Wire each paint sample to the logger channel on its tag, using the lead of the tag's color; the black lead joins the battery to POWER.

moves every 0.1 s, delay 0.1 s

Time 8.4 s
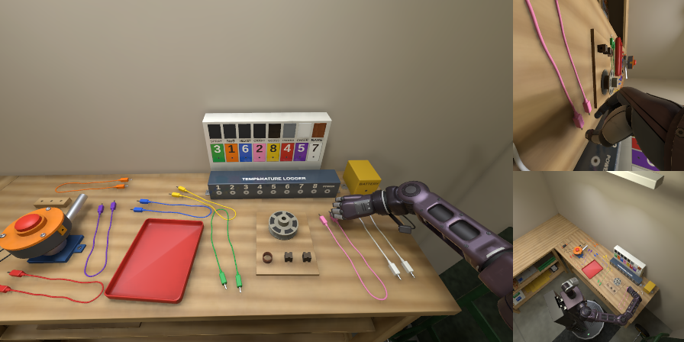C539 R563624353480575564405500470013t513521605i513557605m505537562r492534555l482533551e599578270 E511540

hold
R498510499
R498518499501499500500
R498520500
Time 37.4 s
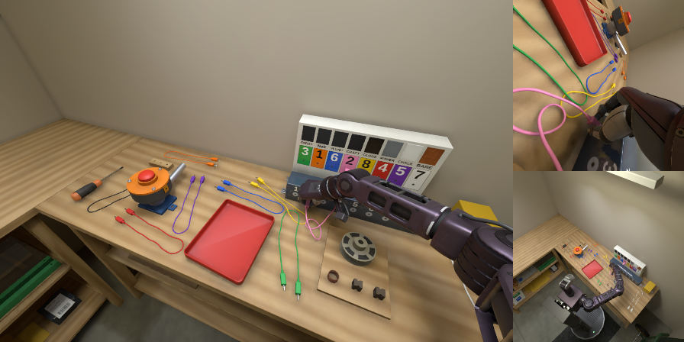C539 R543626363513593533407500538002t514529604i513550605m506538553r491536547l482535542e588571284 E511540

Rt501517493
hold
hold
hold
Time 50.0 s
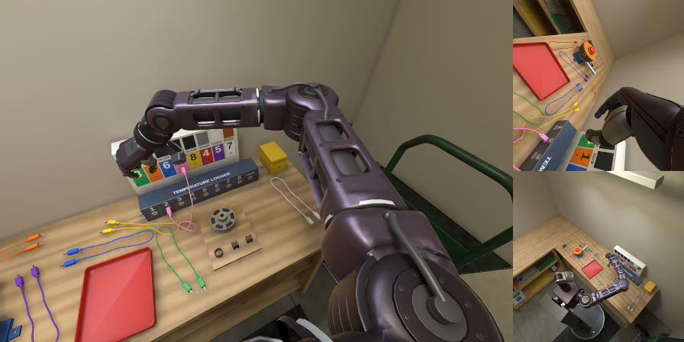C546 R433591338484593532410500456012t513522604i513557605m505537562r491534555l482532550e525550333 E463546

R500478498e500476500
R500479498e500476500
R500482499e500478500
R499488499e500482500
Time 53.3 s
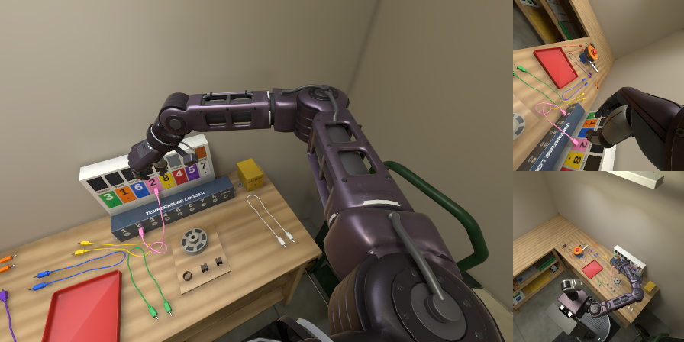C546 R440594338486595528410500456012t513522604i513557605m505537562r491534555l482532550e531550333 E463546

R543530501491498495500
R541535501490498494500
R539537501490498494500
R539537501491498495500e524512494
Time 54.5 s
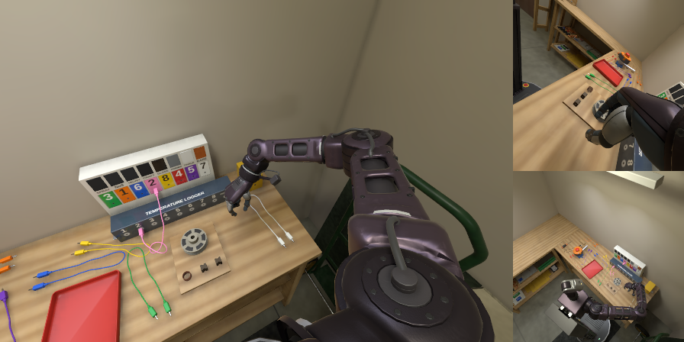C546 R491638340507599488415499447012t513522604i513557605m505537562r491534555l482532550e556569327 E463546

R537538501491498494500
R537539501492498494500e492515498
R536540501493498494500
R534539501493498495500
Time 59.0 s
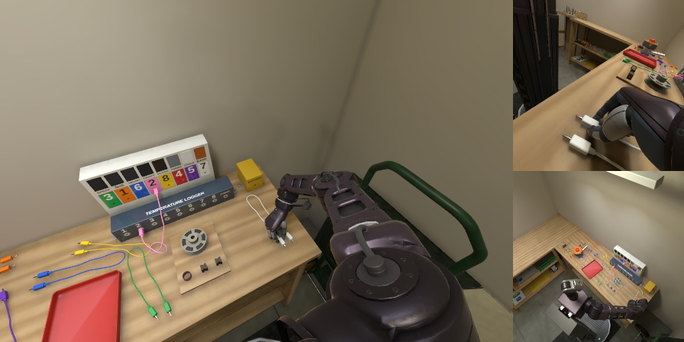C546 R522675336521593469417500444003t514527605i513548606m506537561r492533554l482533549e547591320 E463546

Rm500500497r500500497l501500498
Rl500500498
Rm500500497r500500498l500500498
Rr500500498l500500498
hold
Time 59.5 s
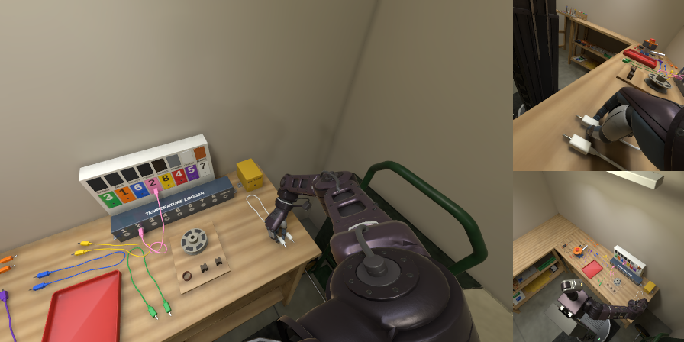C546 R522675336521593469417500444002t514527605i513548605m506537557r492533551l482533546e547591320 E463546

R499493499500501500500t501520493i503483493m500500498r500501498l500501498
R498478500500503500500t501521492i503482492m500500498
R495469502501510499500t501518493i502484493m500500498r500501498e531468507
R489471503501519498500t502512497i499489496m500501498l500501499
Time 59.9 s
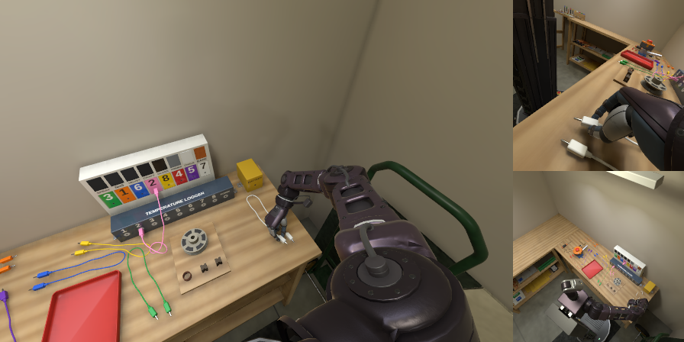C546 R522669336520593468416500446001t512529604i517548606m506537554r492534549l482534544e552588321 E463546

R485476503501526497500t504509498i500491497r500501499
R483479504501528497500t504510497
R483482505501528497500r500501499
R483486505501528496500t501510497
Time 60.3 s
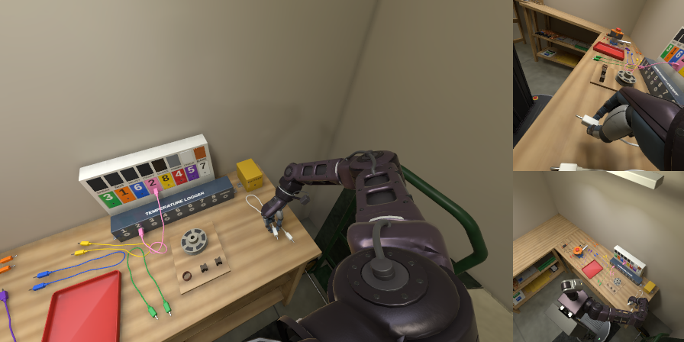C546 R515659338512593464402505479002t514528605i514549606m506538553r492535547l482535543e563578321 E463546

R483491505500529496500r499501500
R482495505500529497500
R482498504499528497500t501511496i502488495e505489501
R482500504499528496500t500509497i501490496
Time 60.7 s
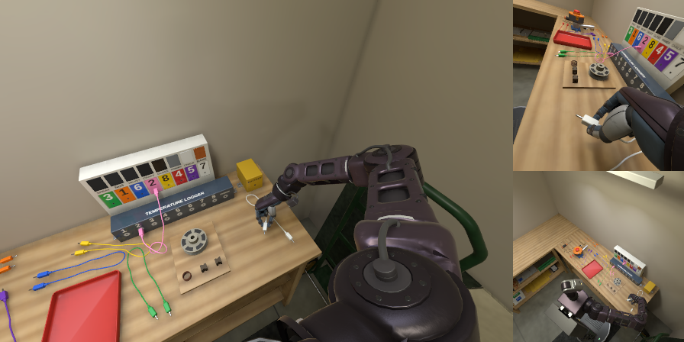C546 R508655340502592461403511520002t514528605i514549606m506538553r491536547l482535543e568573320 E463546

R481501505499528496500t501510497i501490497
R481501505499528497500t501512496i501489496
R484501504498525498500t501514495i502487495
R487501502498520498500t501510497i502490497
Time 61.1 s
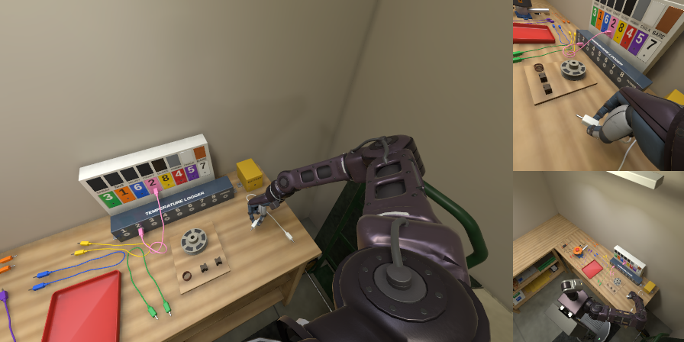C546 R500655342491592461418516555002t514528604i513549606m506538553r491536547l482535543e567569322 E463546

R489501502499517498500e485483511
R489500502499516498500e487486509
R487500502497519499500
R486501502497523498500
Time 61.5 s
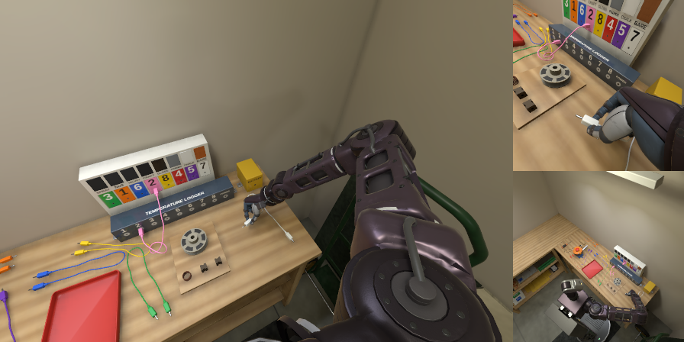C546 R496655343484591462434519573002t514528604i514549606m506538553r491536547l482535543e561563326 E463546

R485501504498526498500
R484501505498528498500t501510497i501489496
R482501505497528499500t501512496i501487495
R481501504497528499500t501514496i502485494
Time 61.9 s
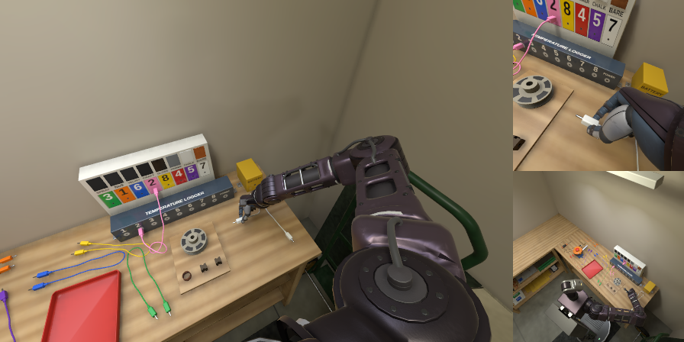C546 R489655345473590466465524591002t514528604i513549606m506538553r491536547l482535543e562571324 E463546

R482501504497528499500t502516494i503483493
R482501503497528500500t502518493i503482492
R482501503496529500500t502520492i504480491e480508504
R482501503496528501500t502517494i501482492
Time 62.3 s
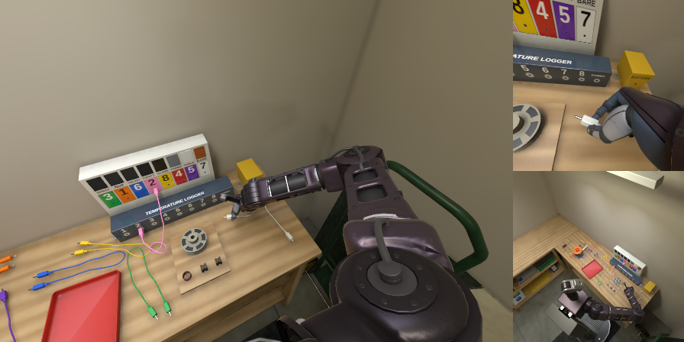C546 R481655347462589474504529596001t513529604i518548606m506538553r491536547l482535543e556577324 E463546

R481501503497528501500t505518494i499480491
R482501503497528501500t506519493i501480490
R482501503497528501500
R481501503497528502500t504517494i502483493
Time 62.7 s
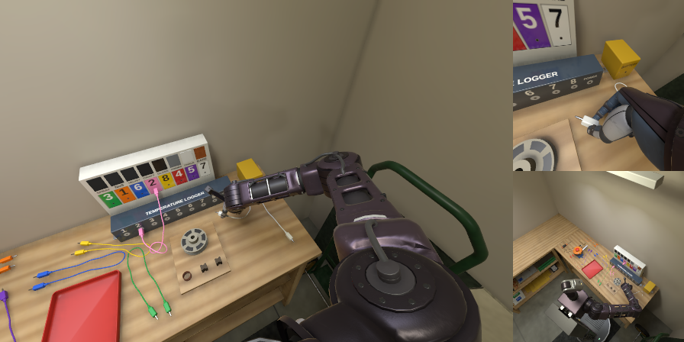C546 R474655350452587487540534585002t514528605i514548605m506538553r491536547l482535543e547582325 E463546

R479501503497528502500t503520493i503482493e472508500
R478502503497528502500t502521492i504482492e468507500
R476504505498528502500t501520492i504481491e465509497
R474507506498527503500i504480491e463510494
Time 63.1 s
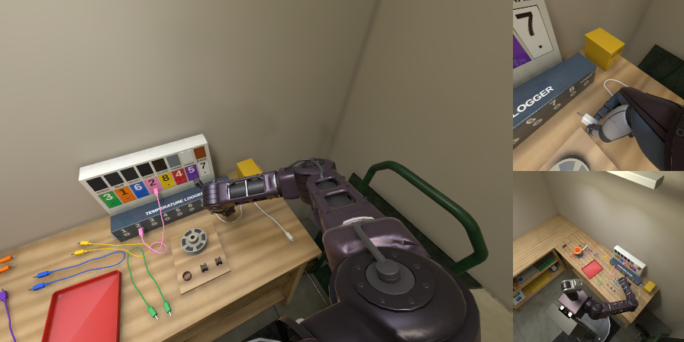C546 R465655352448585504569539561001t516529605i513548606m506538553r491536547l482535543e535586325 E463546

R478515507499520502500e466510492
R485525509500511501500e472510491
R491527510500504501500
R494523509
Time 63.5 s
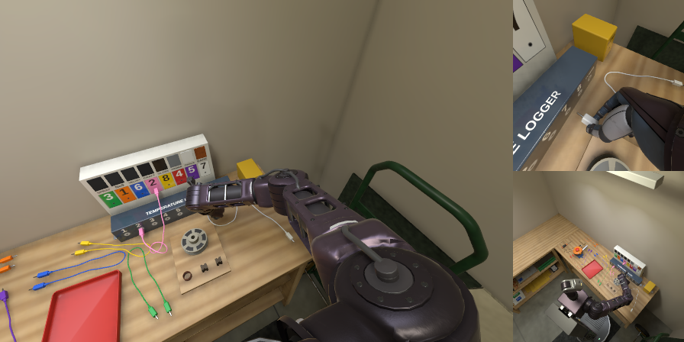C546 R457663356448584515581542541001t515529605i513548606m506538553r491536547l482535543e521591321 E463546

R496514506
R498507503
Rt499516494i503483493
R500501499t499510497i502488496r500501499
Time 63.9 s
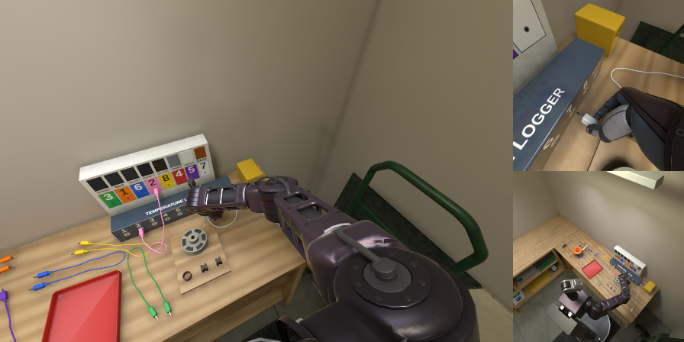C546 R456668359448584515580543541001t515529605i513548606m506538553r491536547l482535543e515594319 E463546

Rt499509497i502490496
hold
hold
hold
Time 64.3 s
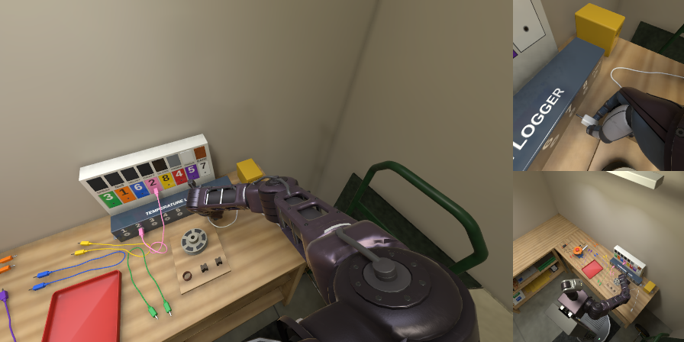C546 R456668359448584515580543541003t514528605i514549605m506538553r491537547l482535543e515594319 E463546

R500500500500500499500
R499500501497499498500
R498500503494497497500
R498500503
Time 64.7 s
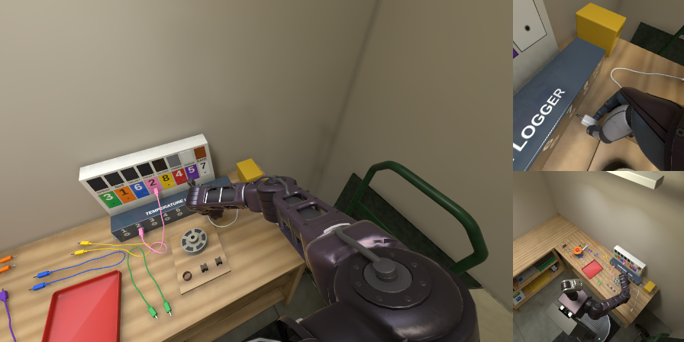C546 R456668359449585512581542541003t514528605i514548605m506538553r491537547l482535543e514594319 E463546

R498500503498499499500
R498500502
R498500502
R498501502
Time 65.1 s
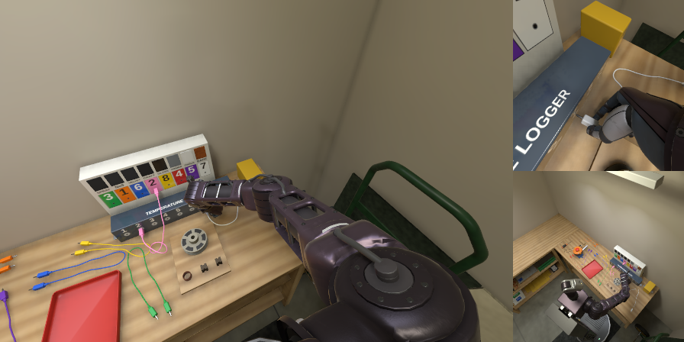C546 R455668360450586508581543541003t514528605i514548605m506538553r491537547l482535543e512593318 E463546

hold
R499500500
hold
hold
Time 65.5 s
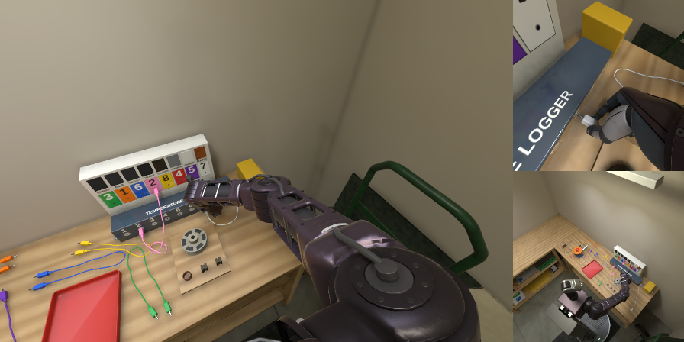C546 R455668361450586508581542541003t514528605i514549605m506538553r491537547l482535543e511593318 E463546

hold
R499501501
R498502502
hold
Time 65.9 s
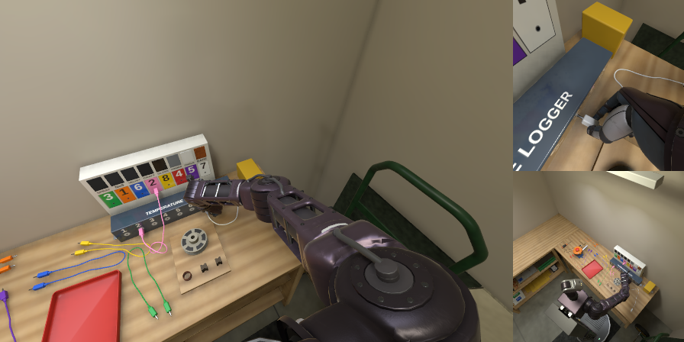C546 R455668362450586508581542541003t513528605i514549605m506538553r491537547l482535543e511593318 E463546

Rt502511497i501489496
Rt503513496i502487495
Rt503515495i503485494
Rt503516495i503484494
Rt503518494i503482493
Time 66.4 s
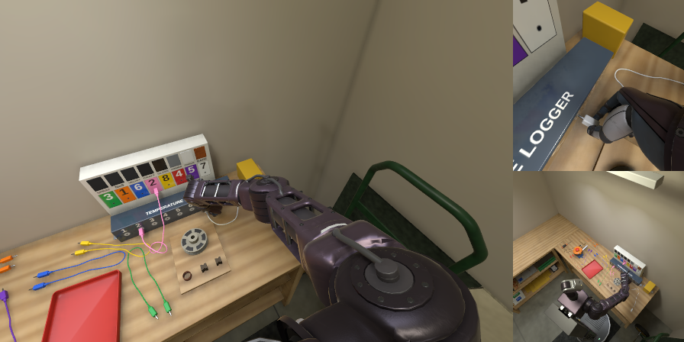C546 R455668362450586508581542541002t513528605i514549605m506538553r491537547l482535543e510593318 E463546

Rt503520493i503480491
hold
hold
R496500505t505528487i506472485r500499500
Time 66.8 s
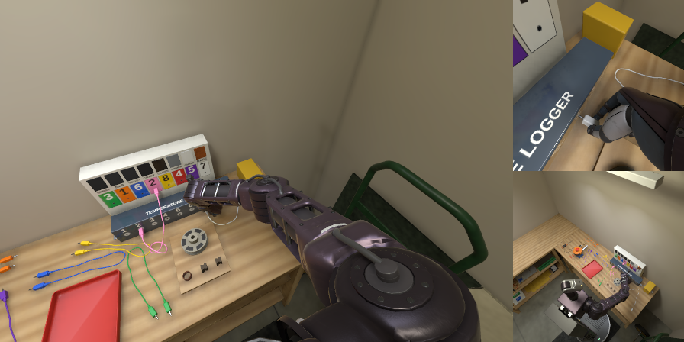C546 R455668362450586508581542541002t513529605i513548605m506538553r491537547l482535543e510593318 E463546

R494499509t506534481i508467479
R493499509t506535481i508466479
R494499509i508466478
Rr500501500
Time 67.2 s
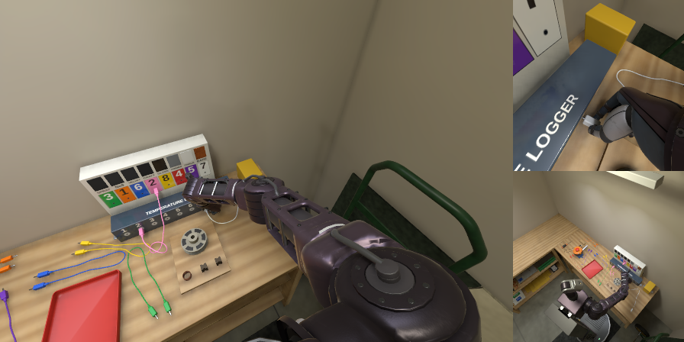C546 R453668364451587508581542541001t511530604i513549605m506538553r491536547l482535543e506592318 E463546

hold
hold
R497500503t511533481
R498501501
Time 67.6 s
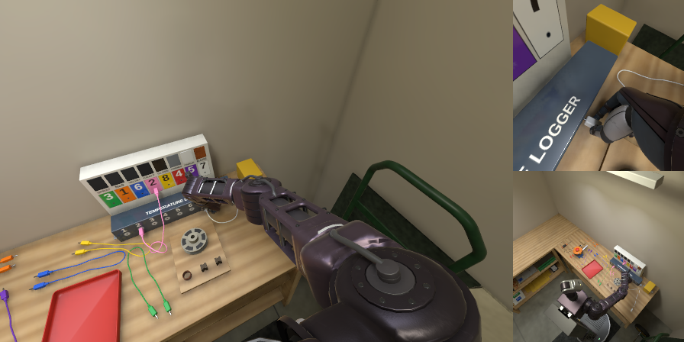C546 R453667365451587508581542541001t509530604i513549606m506538553r491536547l482535543e505592317 E463546

R499501500
R499501500
R499501500
hold
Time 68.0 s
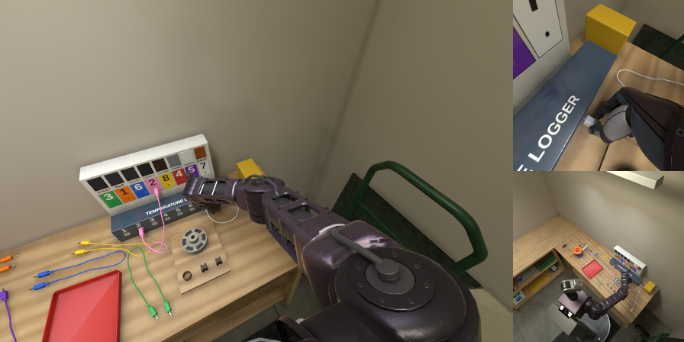C546 R454667364450586508581542541001t511530604i513549606m506538553r491536547l482535543e507592317 E463546

hold
R499501500t508526488i506473486
R500500499t503509497i502490497
Rt500499500i500501500
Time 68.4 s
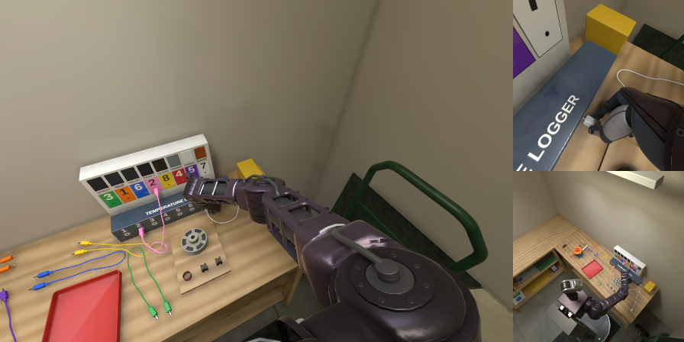C546 R454667364450586508581542541001t512530604i513549606m506538553r491536547l482535543e508592317 E463546

R500501499t500497500i500503500
R501501495t500496500i499505500
R502502491t501496500i499505499m500498503r500498502l500500501
R503502489i500503499m500499503r500499503l501498505
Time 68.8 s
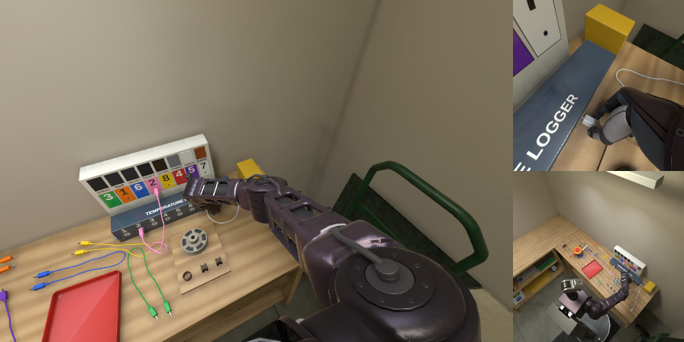C546 R454667363450586508581542541007t511526604i513553606m506538553r491536547l482535543e509592317 E463546

R503502489t501499500i500501500m500499506r500498505l500499503
R502501493r500499503
Ri500499500l501499502
Rm500500502r500500502l501499503
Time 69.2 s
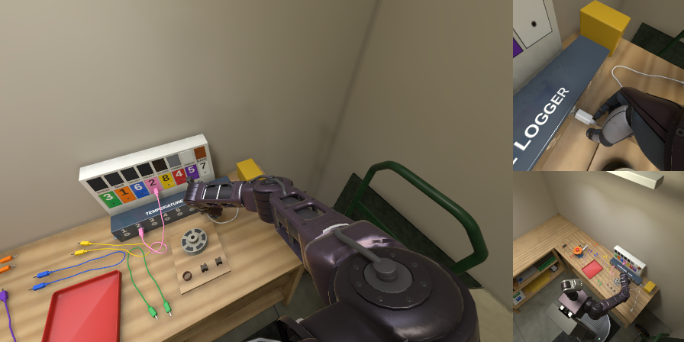C546 R455668359450586509581542541009t512524604i513555606m506536559r492534552l481534546e512593318 E463546

hold
Rm500500502r500500502
Rt500505500i500496500m499501502r500500502l500500501
hold
Ri500495500
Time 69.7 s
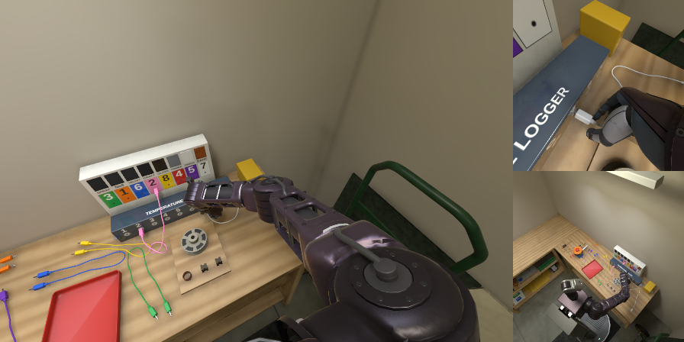C546 R455668359450586508581542541007t512525604i513554605m506536561r492534554l482533549e512593318 E463546

Rt500504500i500495500m500500501
Rt500504500i500495500
Rt500504500i501495500
Rt500504500i500499500
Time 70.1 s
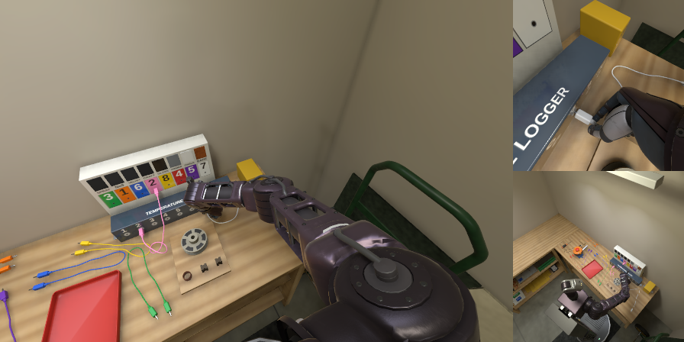C546 R455668359450586508581542541000t513530604i513548606m505537562r492534555l482533550e512593318 E463546

Rt501503499i501496498
Rt501509497i502489496m500500498r500500499l500500499
Rt502516493i503481492m500500497r500500497l501500498
Rt502518493i503480492
